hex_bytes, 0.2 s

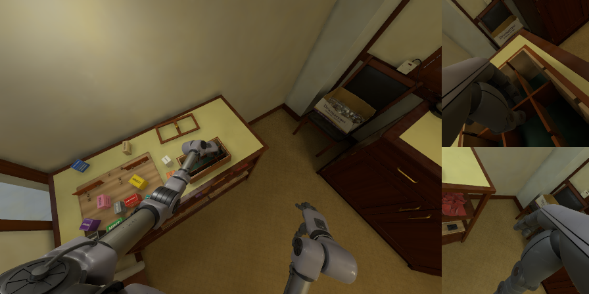R 318 680 23, 0 100 0, 34 0 94, 96, tips 15 -12 123, 26 105 124, 5 106 125, -16 106 122, -40 102 103. L -46 880 413, 8 100 6, -88 10 -47, 8, tips 15 -35 124, 21 -59 125, 5 -58 125, -12 -42 61, -28 -39 55. Base. Camera 1783, 0 88 47, 100 0 0

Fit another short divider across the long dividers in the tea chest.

8008008008008008000008008008008008008008008008008008008008008008007FC7FD7AC800800800E97800800800800800800800800800802809826802805814800800800
